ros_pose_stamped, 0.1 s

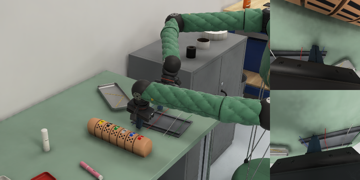R 749 210 23, 28 38 -88, -81 59 0, 0. L 859 362 21, 5 -27 -96, 79 -58 21, 0. Camera 938 1772 923, -4 -89 -46, -100 5 -1
right_pose: {position: {x: 0.7494, y: 0.2102, z: 0.0228}, orientation: {x: -0.438, y: 0.865, z: 0.110, w: 0.218}}
right_gripper: {position: 0.0000}
left_pose: {position: {x: 0.8591, y: 0.3619, z: 0.0210}, orientation: {x: 0.889, y: 0.436, z: -0.037, w: 0.133}}
left_gripper: {position: 0.0001}

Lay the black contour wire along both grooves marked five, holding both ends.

right_pose: {position: {x: 0.7494, y: 0.2102, z: 0.0229}, orientation: {x: -0.438, y: 0.865, z: 0.110, w: 0.218}}
right_gripper: {position: 0.0001}
left_pose: {position: {x: 0.8591, y: 0.3632, z: 0.0222}, orientation: {x: 0.889, y: 0.436, z: -0.036, w: 0.133}}
left_gripper: {position: 0.0000}
